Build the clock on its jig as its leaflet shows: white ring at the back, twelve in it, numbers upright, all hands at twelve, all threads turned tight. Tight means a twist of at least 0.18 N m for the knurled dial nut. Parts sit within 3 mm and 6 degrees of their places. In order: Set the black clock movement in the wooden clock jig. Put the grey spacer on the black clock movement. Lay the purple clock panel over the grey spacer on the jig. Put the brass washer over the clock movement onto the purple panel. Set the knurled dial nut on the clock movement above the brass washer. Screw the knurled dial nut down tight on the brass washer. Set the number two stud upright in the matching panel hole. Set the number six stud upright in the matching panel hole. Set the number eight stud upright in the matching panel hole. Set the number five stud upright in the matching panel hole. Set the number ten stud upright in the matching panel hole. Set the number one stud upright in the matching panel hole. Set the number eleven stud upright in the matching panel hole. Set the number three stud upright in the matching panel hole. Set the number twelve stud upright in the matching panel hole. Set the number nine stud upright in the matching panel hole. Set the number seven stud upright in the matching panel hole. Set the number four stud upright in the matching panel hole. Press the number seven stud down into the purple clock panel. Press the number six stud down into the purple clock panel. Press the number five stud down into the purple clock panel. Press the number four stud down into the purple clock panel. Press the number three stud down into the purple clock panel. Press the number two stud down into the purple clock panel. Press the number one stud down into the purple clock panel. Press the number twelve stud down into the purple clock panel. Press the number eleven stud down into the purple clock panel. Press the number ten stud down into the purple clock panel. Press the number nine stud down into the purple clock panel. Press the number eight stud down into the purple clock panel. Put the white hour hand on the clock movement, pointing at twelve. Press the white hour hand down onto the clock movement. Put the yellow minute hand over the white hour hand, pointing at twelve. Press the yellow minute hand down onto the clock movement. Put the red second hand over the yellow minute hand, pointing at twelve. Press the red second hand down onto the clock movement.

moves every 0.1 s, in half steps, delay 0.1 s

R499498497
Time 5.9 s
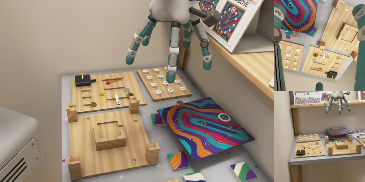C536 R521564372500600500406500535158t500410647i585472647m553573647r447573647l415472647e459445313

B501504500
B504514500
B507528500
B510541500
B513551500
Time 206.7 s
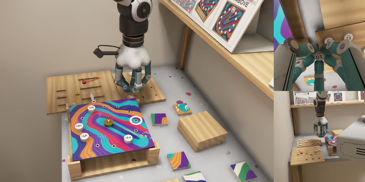C536 R500607399500600501576499565018t500482644i516495644m510514644r490513644l484495645e446467359

R464488421498504499500
R476502449
R487514472
R494512489499500502500
hold
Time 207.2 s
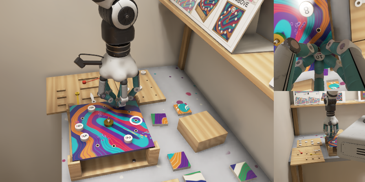C536 R492606382501600500578499563018t500482644i516495644m510514644r490513644l484495645e442460351

hold
R501504498500496500500
R501510498500490500500
R501512498
R499510497
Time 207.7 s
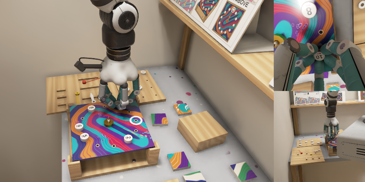C536 R492608381500600500576500565018t500482644i516495644m510514644r490513644l484495645e443461351

hold
hold
hold
Rt500500501i499500500m500499500r501500500l501500500
R498500499500498500500t500497501i502499501m502502501r499503501l498499501
Rt500494502i506498502m504505502r497505502l494498502
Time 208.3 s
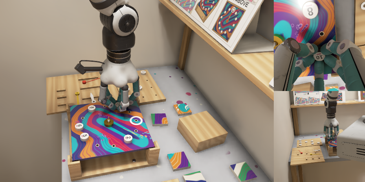C536 R492609381500600500575500566019t500482645i516495644m510514644r490514645l484495645e444462352

R498500499500500500500t500494502i507498502m504506502r496506502l493498502
Rt500494502l492498502
Rt500495501i504498501m503504501r497504501l493498501
Rt500495501i503499501r497504501l494499501
Ri503499501
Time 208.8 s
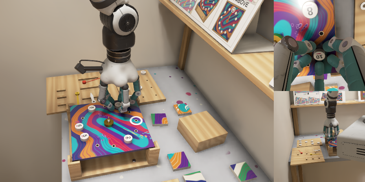C536 R492609381500600500575500566031t500476646i522493646m514519646r486519646l477492646e444462352

R499494497m502502501
R498480499t500501500i498501499m499498499r501498499l502500499
R505470518500502500500t500506498i491503497m495493497r505493497l509502497
R517468548500508500500t500510496i486504494m491489494r509488494l514504494
R530486576500512500500t500499501i502499501m501502501r499502501l498499501
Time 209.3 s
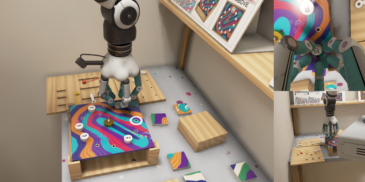C536 R493605384500600500576500565026t500478645i519494645m512516645r488517645l480493645e442460351

R537514595500514500500t500496502r496505503l494498503
R540534603500514500500
R542540604501514498500
R539538596503514499500
R532532582503512499500
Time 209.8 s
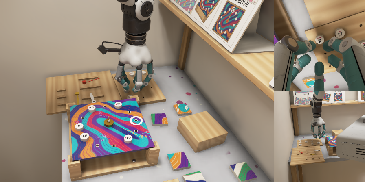C536 R504611410500600499583501555032t500476647i523493646m514520646r486519647l477492647e448473365

R524528562503510499500
R515524538501506498500
R507516519
hold
R500498500
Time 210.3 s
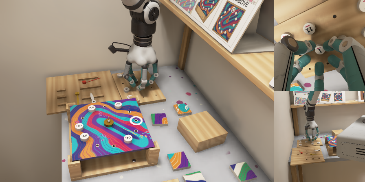C536 R508618423500600499587500550033t500476647i523492646m514520646r486519647l477492647e452486373

hold
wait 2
R499510497502502501500t500502500i499501500m500499500r501499500l502501500
R499520497t500501499r501499499l502501499
R499524497500500500500t500505498i493502497m496494497r505494497l508503497
R498522499t500502500i498500500m499498500r501499500l502501500
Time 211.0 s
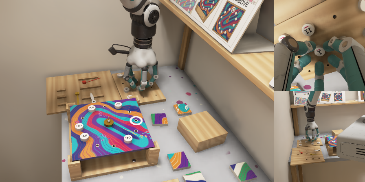C536 R509620423500600500587500549031t500477646i522493646m514519646r486519646l478493646e452488373

R498512499t500502500i496501499m498497499r502497499l503501499
Rt500506498i491503496m495493496r505493496l508503496
Rt500508496i487504493m492490493r508489493l512504493
Ri491503495m494493495r506492495l509503495
Rt500494503i506498503m504505504r496505504l494498504
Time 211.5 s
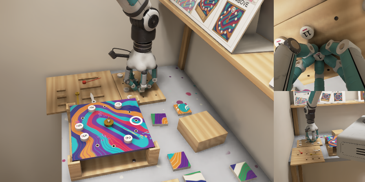C536 R509623423500600500587500549016t500483644i515495644m509513643r491513643l485495644e453490374

Rt500495503i504499503m503505504r497504503l496499503
Rt500499501i498501500m500500501r501499500l501500500
Rt500502499m498497498l503501498
R497494496i496502498
R499482497r502498499l503501499
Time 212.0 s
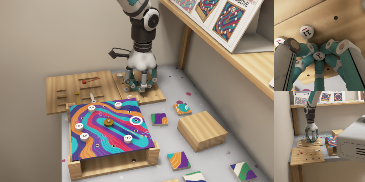C536 R509622423500600500587500549019t500482645i516495645m510514645r490514645l483495645e453489374

R498470499
R498460495t500501500
R499442479r501498499
R498430457500502500500
R495448422
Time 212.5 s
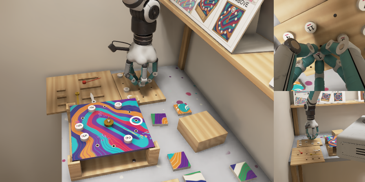C536 R509614421500600500587500549018t500482645i516495645m510513644r490513645l484495645e451483371

R492472395500502500500
R493486384500502500500m499499500
R492488381500504500500
R492490381
R492490381497502501500
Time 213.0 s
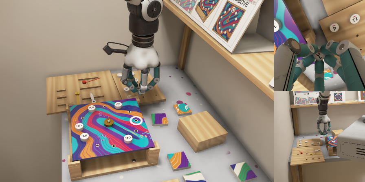C536 R507606395500600501588499547018t500482645i516495645m510513645r490513645l484495645e448468357

R492490381497502501500
R492492386500504500500
R493496402m499499499
R495502422
R496512452
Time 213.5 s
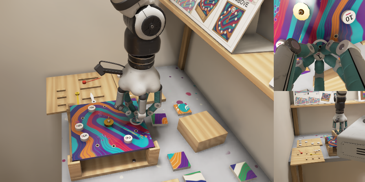C536 R505604365500600501589499545018t500482645i516495645m510513645r490513645l484495645e447461342

R498518477i497500499
R498512490497502501500
hold
R498498499i498501499
Rl503501498
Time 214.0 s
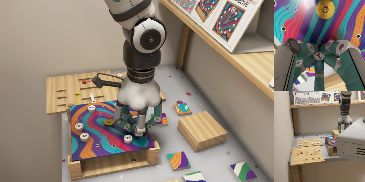C536 R505607358500600500590500544018t500482645i516494645m510513644r490513645l484495645e449461339

R498500499
R500504500501504498500
R500508500501506498500
R500508500r501499499
R500506500500502500500
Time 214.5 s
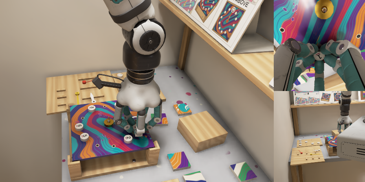C536 R505608358500600500591500542018t500482645i516495645m510513644r490513645l484495644e450462340

R498504499
hold
R498500499
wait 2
Rm500499500l501500500
Ri499500500m500499500r500499500l501500500
Rt500499500i501500500m500501500r500501500l499500500
Rm500501500r499501500
Rt500498500i501500500m501501500r499501500l499500500
Rt500498500i502499500m501502500r499502500l498499500
Rt500497500i503499500m502502500r499502500l498499500
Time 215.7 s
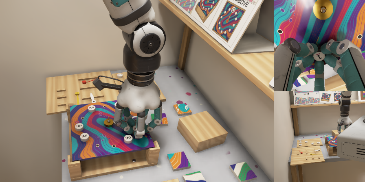C536 R505609358500600500591500541020t500481645i517494645m510514645r490514645l483495645e450463340

Ri503499500m501501500
Rr499501500
Rt500498500i501500500
R497492501t500499501
R498476504
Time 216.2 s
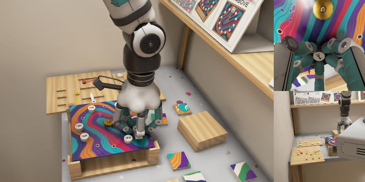C536 R505609358500600500591500541025t500478645i519494645m512516645r488516645l481494645e450463340

R495468524500502500500t500499501i502499501m501502501r499501501l498500501
R490472564500508500500i503499501m502503501r498502501l497499501
R484484599500510500500t500498501m502503502r498503502
R483498616500512500500i502499501l497499501
R481506619500512500500m501502501
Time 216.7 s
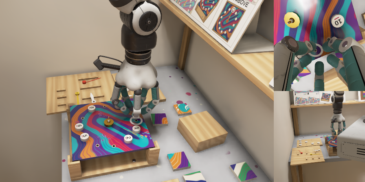C536 R503604374500600500593500536030t500477646i522493646m513518646r487518646l478493646e446461345

R482510622500512500500i501500501
R482510622502514501500
R482508622503514499500
R482518613503512499500
R485538597502510501500
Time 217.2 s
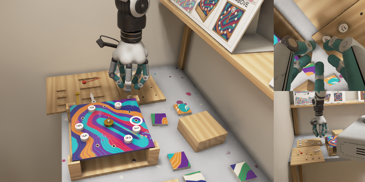C536 R499607407500600500597500524032t500476647i523493647m514520647r486519647l477493646e445468362

R490550568502508501500
R495546533
R497532507
R499514497
hold
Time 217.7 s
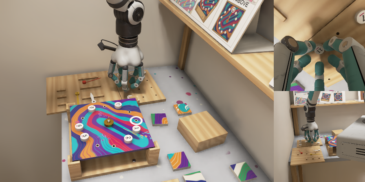C536 R497617419500600500598500520032t500476647i523493647m514520647r486519647l477493646e447479372

hold
hold
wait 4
R499508497t500502500i497501500m499498500r501498500l502501500
R499518497t500503499i496501498m498497498r502497498l503501499
R499522497t500507497i490503495m494492495r506492495l509503496
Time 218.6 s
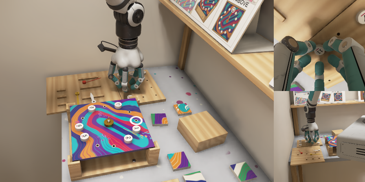C536 R497619419500600500598500520030t500477647i522493647m514519647r487518647l478493646e447480372

R499520497t500501500i499500500m499499500r500499500l501500500
R499512497t500502499i497501499m498498499r502498499l503501499
Rt500505498i493502497m496494497r504494497l507502497
Rt500498501i502500501m501502501r499502501l498499501
Rt500501500i498501499m499499500r501499500l501500500
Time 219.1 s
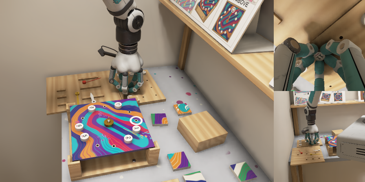C536 R497623419500600500598500520017t500483644i516495644m510513644r490513644l484495644e449482373

Rt500495503i505499503m503504503r497505503l495498503
Rt500498502i504499502m502502502r499502502l498500502
Rt500501502m500499502r501499502l501501502
Rt500503501m498497501l503501501
Rt500504500r502496500l504501500
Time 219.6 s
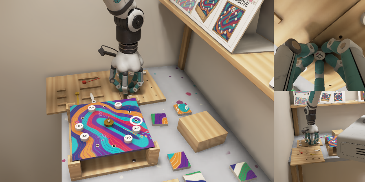C536 R497622419500600500598500520021t500482646i520494646m511515647r489515647l482494647e449482373

Rt500501500m497496500r503496500l505502500
Rt500502498i497501498m498497498r502497498l503501498
Rt500505497i493502497m496495496r503496496l505502496
hold
R497500496t500504498i496501499r502497498l504502498
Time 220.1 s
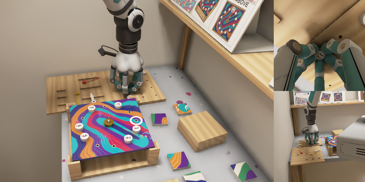C536 R497622419500600500598500520016t500483646i517495645m510513646r491513646l485495646e449482373

R499490497i498501499
R499480497
R498468499i498500499l504501498
R500460491
R502448468500502500500
